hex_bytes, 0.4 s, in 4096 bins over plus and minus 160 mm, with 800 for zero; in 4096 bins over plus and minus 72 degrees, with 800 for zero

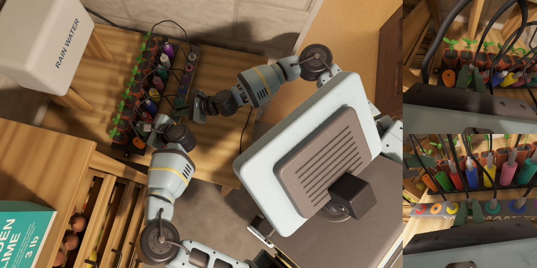R -144 972 358, -87 49 6, 7 0 100, 12. L -263 915 282, -79 51 36, 41 0 91, 12. Base. Camera 1030, -5 96 26, 100 5 0

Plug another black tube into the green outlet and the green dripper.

8117FD7F77F98067FDFFF800800800800800800FFF800800800
